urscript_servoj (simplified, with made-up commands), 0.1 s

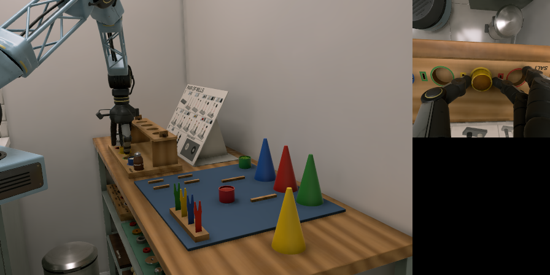R joints 0 49 31 93 -31 45 -15, 739 275 47, 2 4 -100, 51 86 5, 42, tips 0 -33 175, 30 95 176, 0 32 178, -30 94 176. Torso joints 525. Base. Camera -261 -901 411, 78 59 -22, 60 -80 -4
servoj([0.0007, 0.8475, 0.5486, 1.6275, -0.5376, 0.7827, -0.2606])
rq_move(185)
set_thumb([0.000, -0.033, 0.175])
set_index([0.030, 0.095, 0.176])
set_middle([0.000, 0.032, 0.178])
set_ring([-0.030, 0.094, 0.176])
set_torso([0.525])
set_base([0.000, 0.000, 0.0000])

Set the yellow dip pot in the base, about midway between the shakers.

servoj([0.0016, 0.8473, 0.5483, 1.6308, -0.5382, 0.7764, -0.2594])
rq_move(169)
set_thumb([0.000, -0.039, 0.175])
set_index([0.030, 0.099, 0.174])
set_middle([0.000, 0.036, 0.178])
set_ring([-0.030, 0.098, 0.174])
set_base([0.000, 0.000, -0.0003])
